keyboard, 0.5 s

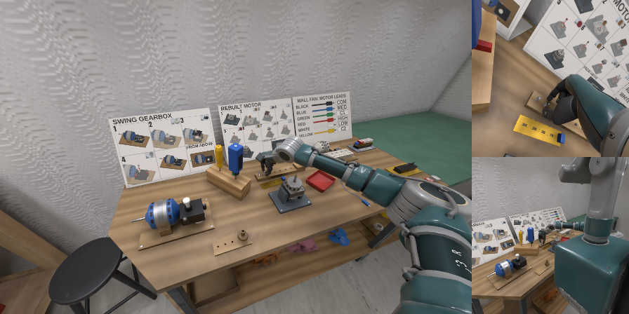R 133 481 546, -1 100 5, -31 -5 95, 9, tips 15 30 124, 15 63 125, 7 44 74, -10 41 66, -22 39 59. Base. Head -9 36. Camera 1359, 0 59 81, 100 0 0

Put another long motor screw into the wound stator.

> x8 thumb 0 5 0 index 0 -7 0 ring 0 0 -1
